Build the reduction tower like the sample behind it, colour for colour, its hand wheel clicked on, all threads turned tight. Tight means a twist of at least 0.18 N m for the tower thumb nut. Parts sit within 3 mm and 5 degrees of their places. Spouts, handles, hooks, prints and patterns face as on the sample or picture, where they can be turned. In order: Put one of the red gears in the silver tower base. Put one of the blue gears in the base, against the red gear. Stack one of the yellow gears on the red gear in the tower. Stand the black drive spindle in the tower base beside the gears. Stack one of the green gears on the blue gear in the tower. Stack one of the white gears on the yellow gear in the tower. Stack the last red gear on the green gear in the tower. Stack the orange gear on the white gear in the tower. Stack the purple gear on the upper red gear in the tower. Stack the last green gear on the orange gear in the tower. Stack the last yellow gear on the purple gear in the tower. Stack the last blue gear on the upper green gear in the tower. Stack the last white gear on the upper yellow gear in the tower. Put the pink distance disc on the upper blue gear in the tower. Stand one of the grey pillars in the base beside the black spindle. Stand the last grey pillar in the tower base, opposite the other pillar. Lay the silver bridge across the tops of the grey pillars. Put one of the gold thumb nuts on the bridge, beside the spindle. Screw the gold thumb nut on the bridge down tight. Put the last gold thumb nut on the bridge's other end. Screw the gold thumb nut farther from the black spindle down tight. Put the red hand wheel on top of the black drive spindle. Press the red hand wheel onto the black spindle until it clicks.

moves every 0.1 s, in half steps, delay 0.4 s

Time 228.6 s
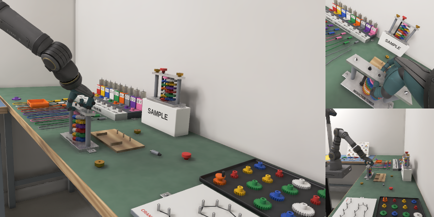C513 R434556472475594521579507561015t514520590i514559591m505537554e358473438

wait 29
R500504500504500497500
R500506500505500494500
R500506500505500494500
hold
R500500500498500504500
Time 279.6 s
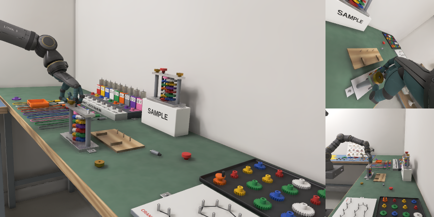C513 R424553486500600501589501454023t512514591i514562591m505536562e333488457

R501498498500436500500
R503500499501416498500
R503502499500404500500
R502500501501404498500
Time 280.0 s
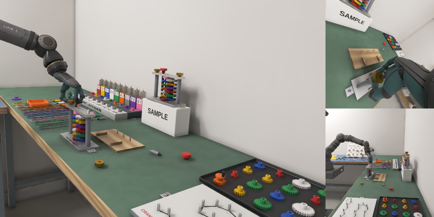C513 R424553486500600501592501460021t514516590i514562591m505537562e333487457

R502496501501418498500
R502494501501438498500
R503496499500462500500
hold
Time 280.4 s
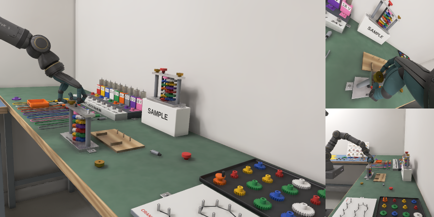C513 R424553486499600500599501510020t513516590i514562591m505537562e334479446

hold
hold
hold
R499502502t500503500i500497500
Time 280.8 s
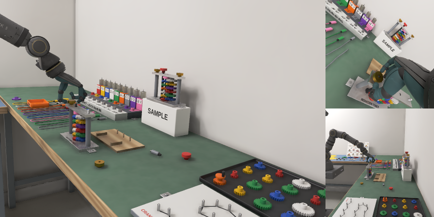C513 R424553486500600500590500544020t513516590i514562591m505537562e340475435

R498502504t501508500i501492500
R498502504i500495500
Rt501504498i501496498m500500499
Rt501510496i501491495m500500497
Rt502517492i503485491
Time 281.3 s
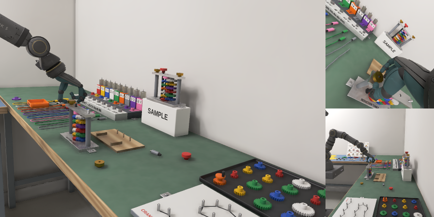C513 R424553486500600500589500545018t514518591i514560591m505537562e340475435

Rt503518492i503485492m500500497
R502498501501500498500t503520491i503483491m500500497
Rt504519492
Rm500500497
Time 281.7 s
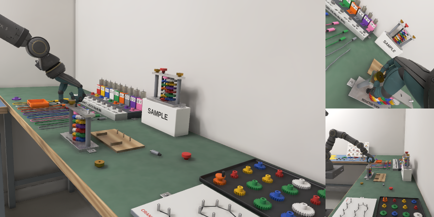C513 R424553486500600500589500545012t513522590i515555590m506537561e340475435

Rt504519491
R503500504500502500500
R503500504500514500500m500500498
R501500503499530502500
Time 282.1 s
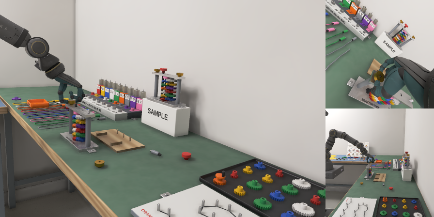C513 R424553486500600500589500545010t513523590i519554590m506537557e340475435

R501500503499552502500
R502500501500570500500t505519490m500501498
R502500501500582500500
R504498502501582498500
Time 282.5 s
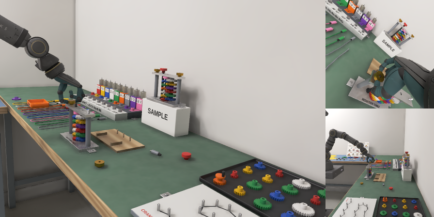C513 R424553486500600500591500541009t513523590i519554590m506537555e340475435

R504500497500488500500t509518491
hold
hold
hold
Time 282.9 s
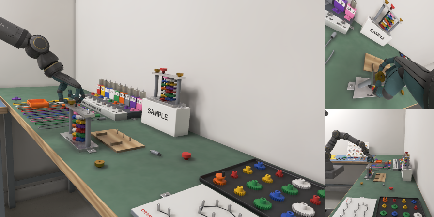C513 R423553487499600501600501501008t511525589i520553590m506538553e334478445

hold
R506498489500516500500
R509498487498534499500
R509498487498556499500
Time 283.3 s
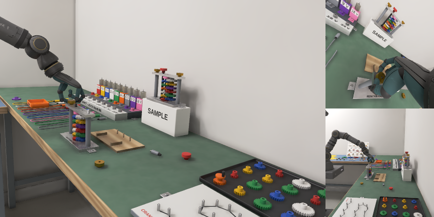C513 R423553487499600501599500513007t516525590i519552590m506538552e335478443

R507498486498570499500
R508498484498568499500
R505496482500556500500t501517491i499484492
R504496479500536500500t498516492i499486493
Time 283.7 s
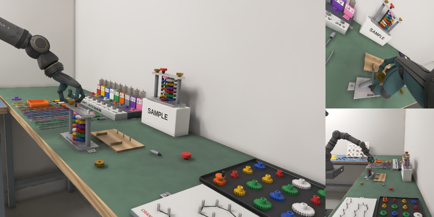C513 R423553487500600500600500501007t515525590i520552590m506538552e334479445

Rt498514493i500487493
Rt496507497i500493496
Rt496503500i500497499
Rt496500501i500499500
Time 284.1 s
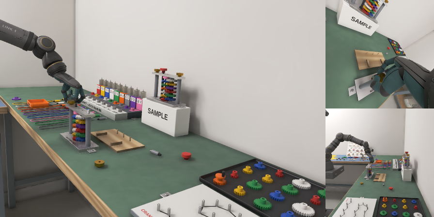C513 R424553488500600500594500466000t520533587i518547589m506538552e333485455

Rt496499500i500499500
R495496475t495496501i499503501m500500502
R495494475t494489503i498510502m500500505
Rt494486501i497515501m500499509
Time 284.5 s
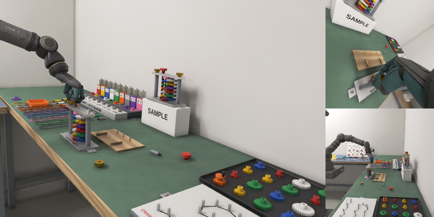C513 R425553489500600500593500462000t520535588i516546589m506538552e333487456

Rt494485501i498514501
Rt492487500i499508500
Rt494493499i500503500m500500502
Rt497498500
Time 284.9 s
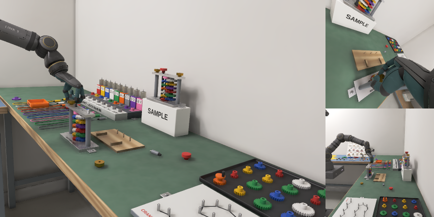C513 R424553488500600499592500462004t521528590i515553591m506537556e333487456

Rt500502500i500499500
hold
hold
Rt501502500
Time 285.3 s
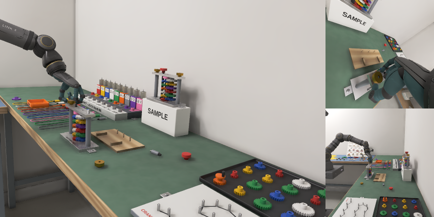C513 R424553485500600500592500461024t513513590i514563591m506537562e333486455

R503500499500496500500
R503500499500476500500
R501500498500450500500
R502500496502414501500
R501502498501388503500
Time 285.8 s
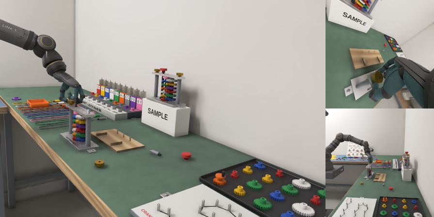C513 R424553486500600500592500461021t513516590i514562591m506537562e333486455

R503498499502392501500
R504494500501414498500
R503494499502448496500
R502496501
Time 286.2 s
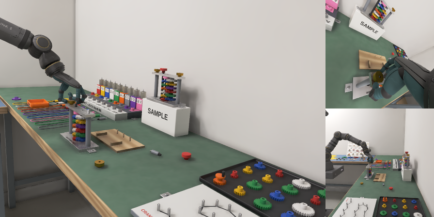C513 R424553485499600500600501496020t514517590i514562591m506537562e333481449

hold
hold
hold
R502500501501500503500t500502500i500497500
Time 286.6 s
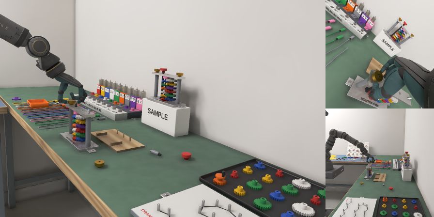C513 R424553485500600499590500543020t514517590i514562591m506537562e340475435

R500502504t501508500i501492500
R500502504t501509500i501493500
Rt500504499i500496499m500500499
Rt501510496i501492495m500500497
Rt502517492i503485491
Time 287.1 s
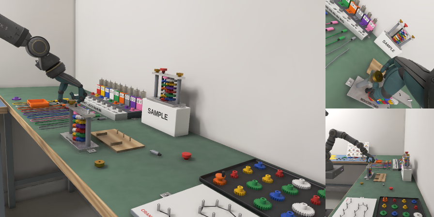C513 R424553486500600500589500545019t514517590i514561591m506537562e340475434

Rt503518492m500500497
Rt503520491i503483491m500500497
hold
Rt503519491m500500497
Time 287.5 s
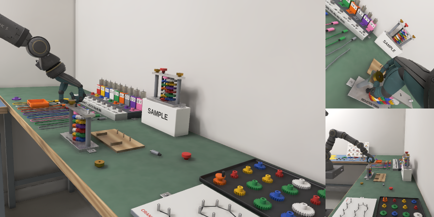C513 R424553486499600500589501545012t513521590i514555591m506537561e340475435

Ri501483491
R498500508500502500500
R499500506500514500500m500500498
R499500506500530500500
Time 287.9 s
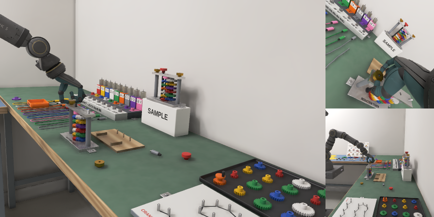C513 R424553485499600500590501544009t513524590i517554590m506537557e341475435

R499500506497550501500
R499500506497568501500t505519491m500501499
R499500506498580499500
R499498506499580497500
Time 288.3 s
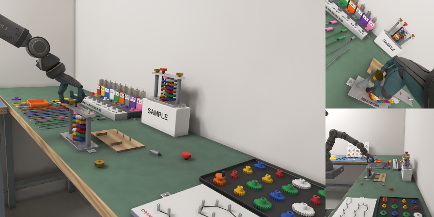C513 R424553486499600500591501542009t512524590i515554590m506537555e340475435

R498498508499566497500
R498498508499548497500t510518490i502486492m500500499
R498498508498534499500
R502500501500492500500
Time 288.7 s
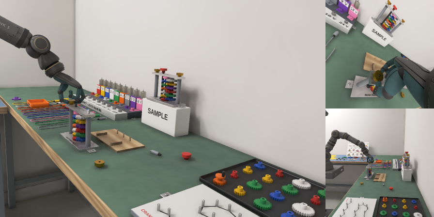C513 R424553485498600500600502506008t509525590i515553590m506537553e335478444

Rt509516492i498486492
hold
hold
Rt509518491i502483491
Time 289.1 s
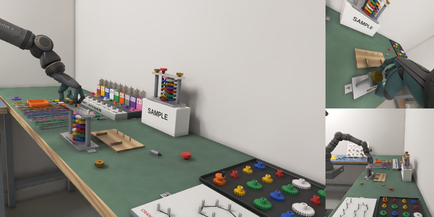C513 R424553485499600500596501473006t506527589i520552590m506538553e333483452

Rt506512495i502490495
R501494512t501502499i500498499
Rt500498500i500502500
R501494512t500497500i500503500
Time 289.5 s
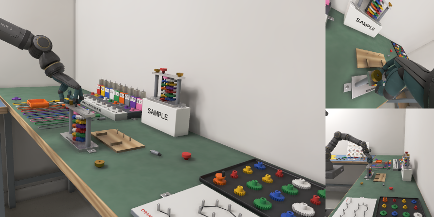C513 R424553484499600500598501480002t508529588i516549589m506538552e333482450

R500496509t501497500i500502499
Rt501497499i500502499
Rt503493501i499507500m500499502
Rt507490501i499510501m500499506
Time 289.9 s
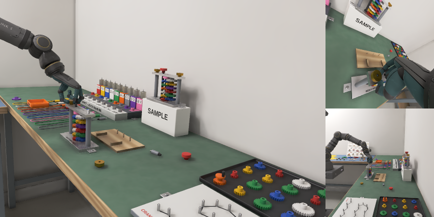C513 R424553484499600500598501480003t506528589i515550590m506538552e333482450

Rt509490501i499509501m500498506
Rt508493500i499504501m500499506
Rt503499501m500500504
Rt500502501m500501503
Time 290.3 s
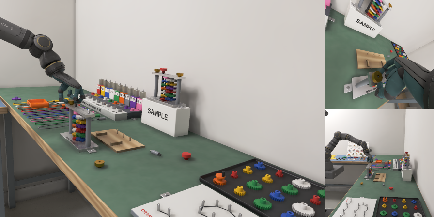C513 R424553485499600500598501481010t506523589i515555590m506537553e333482450

R502500501500496500500
R502500510500480500500t499502500
R501500516501458498500
R500500513501430498500
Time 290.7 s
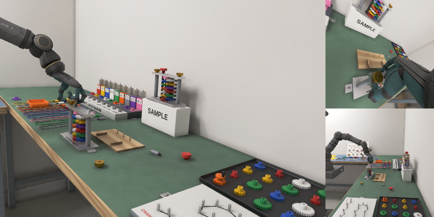C513 R424553486499600500598501481023t515514590i514563591m506536560e333482450

R501500507500414500500
R502498501501418498500
R503496499501436498500
R503496499501462498500
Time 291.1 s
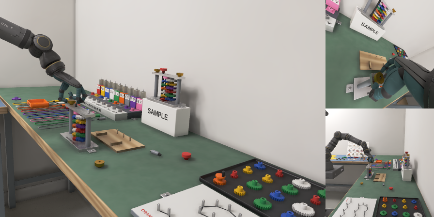C513 R424553487499600500600501492021t513516591i514563591m506536562e334481448

hold
hold
hold
R501500498
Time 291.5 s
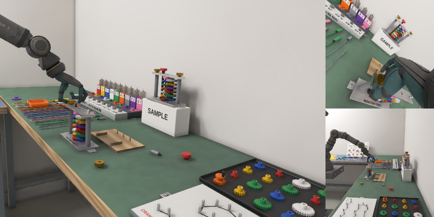C513 R424553488500600500592500539021t513516591i514563591m506536562e340476437

R501500494i501494501
R501502489502500501500i501489501
R501502489t500502499i500498499
Rt501508498i501497497m500500499
